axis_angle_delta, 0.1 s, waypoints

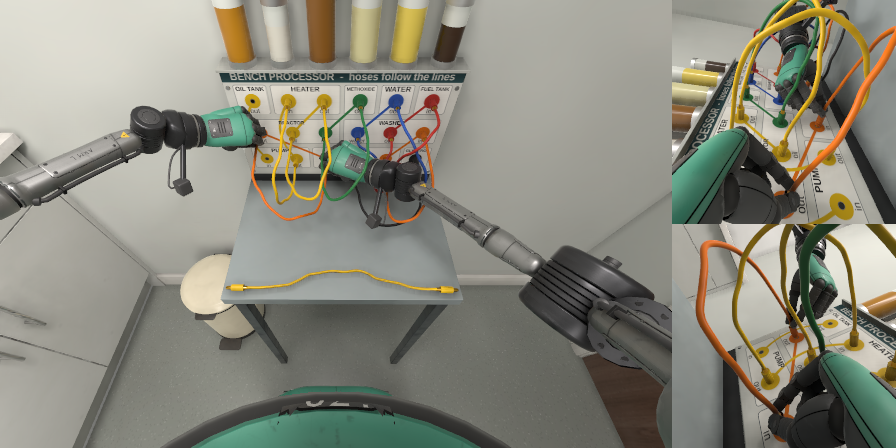R 638 22 91, 65 39 -65, 7 82 57, 0, tips 16 38 124, 19 55 125, 6 44 72, -10 40 63, -21 39 57. L 639 185 169, 69 -16 -70, -3 97 -25, 0, tips 16 -37 124, 17 -53 126, 7 -44 71, -10 -40 63, -21 -40 56. Base. Head 0 50. Camera 100 0 578, 60 0 -80, 0 -100 0

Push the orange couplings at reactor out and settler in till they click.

right position: 0.9 -0.1 -0.1; rotation: 0.45 0.48 -0.76 0.5; thumb: 0.3 3.3 -1.7; index: 0.4 -3.2 -1.8; middle: 0.0 0.0 -0.3; ring: 0.0 0.0 -0.3; little: 0.1 0.0 -0.2
left position: 1.9 0.2 0.1; rotation: 0.00 -0.78 0.62 0.5; gripper: 0.0; thumb: 0.3 -3.4 -1.7; index: 0.6 3.4 -1.9; middle: 0.0 0.0 -0.1; ring: 0.0 0.0 -0.2; little: 0.0 0.0 -0.2
base: -0.1 0.0 0.0
